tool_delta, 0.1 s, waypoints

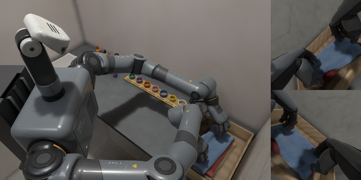R 233 853 424, 0 100 -1, 75 -1 -66, 28, tips 17 24 124, 26 69 124, 6 69 125, -15 70 121. L 340 846 545, 0 100 0, -60 0 80, 52, tips 17 -13 123, 27 -81 124, 6 -81 124, -16 -81 121. Base. Camera 933, -3 72 69, 100 4 0

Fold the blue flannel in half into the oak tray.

R500498520501500497501t500500500i500500500m500499500r500500500 L500500517499500497501t500500500i500500500m500500500r500500500 B500500500
